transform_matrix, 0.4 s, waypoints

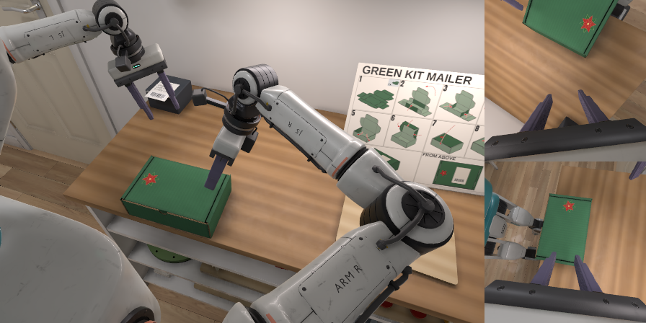R 438 -94 125, -10 32 -94, 99 4 -9, 46. L 600 125 144, 11 -19 -98, -59 78 -22, 66. Base. Camera 57 -288 647, 63 21 -75, 31 -95 0
right matrix: -0.012 0.995 -0.101 0.438 0.947 0.043 0.319 -0.094 0.321 -0.092 -0.942 0.125; gripper: 0.046
left matrix: -0.800 -0.588 0.115 0.600 -0.599 0.778 -0.188 0.125 0.022 -0.219 -0.975 0.144; gripper: 0.066
base: 0.000 0.000 0.000

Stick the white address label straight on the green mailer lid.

right matrix: -0.009 0.994 -0.108 0.448 0.928 0.049 0.370 -0.106 0.373 -0.096 -0.923 0.126; gripper: 0.022
left matrix: -0.201 -0.842 0.501 0.680 -0.979 0.187 -0.080 0.198 -0.026 -0.506 -0.862 0.144
